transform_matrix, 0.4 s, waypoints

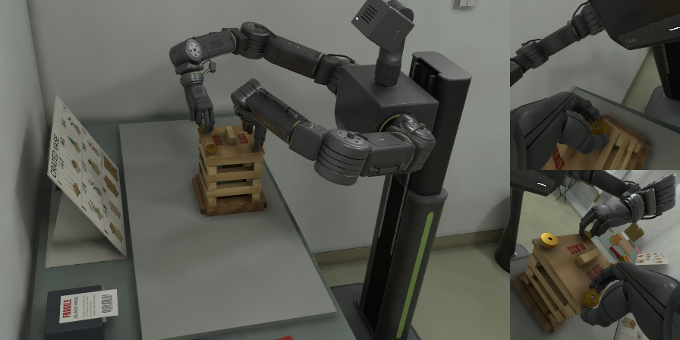R 526 -103 1055, 1 0 -100, -23 97 0, 32, tips 12 17 105, 20 61 105, 6 62 105, -8 34 55, -18 33 49. L 404 21 1054, 1 0 -100, 41 91 1, 20, tips 15 -23 104, 21 -55 105, 6 -55 105, -8 -34 48, -18 -34 44. Base. Camera 769 1274 1788, -24 -82 -53, -97 25 5
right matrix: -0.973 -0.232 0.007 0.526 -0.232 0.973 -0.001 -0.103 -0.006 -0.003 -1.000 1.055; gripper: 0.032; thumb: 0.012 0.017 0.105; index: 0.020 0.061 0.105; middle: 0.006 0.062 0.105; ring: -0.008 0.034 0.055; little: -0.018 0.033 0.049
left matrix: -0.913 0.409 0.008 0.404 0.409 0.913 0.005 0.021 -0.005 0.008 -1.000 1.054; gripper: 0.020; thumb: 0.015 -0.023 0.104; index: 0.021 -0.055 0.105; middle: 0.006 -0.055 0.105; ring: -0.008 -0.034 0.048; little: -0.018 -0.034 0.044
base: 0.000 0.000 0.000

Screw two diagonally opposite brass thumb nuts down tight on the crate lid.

right matrix: -0.967 -0.253 0.002 0.526 -0.253 0.967 0.001 -0.103 -0.002 0.000 -1.000 1.053; thumb: 0.012 0.016 0.105; middle: 0.006 0.061 0.105
left matrix: -0.822 0.570 -0.004 0.403 0.570 0.822 -0.002 0.020 0.002 -0.004 -1.000 1.055; gripper: 0.005; thumb: 0.012 -0.034 0.101; index: 0.019 -0.050 0.104; middle: 0.005 -0.049 0.103; ring: -0.008 -0.035 0.048; little: -0.018 -0.035 0.043
